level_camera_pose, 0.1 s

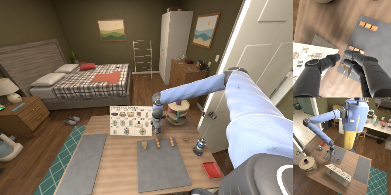R 65 750 606, -1 97 22, 40 21 -89, 9, tips 0 -16 176, 15 15 178, -15 15 178. Head -26 34. Camera 918, -1 56 83, 100 2 0
R516687401499597522540521411009t500500500i500500500m500500500 E500500

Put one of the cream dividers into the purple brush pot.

R503694396502600500526499403009
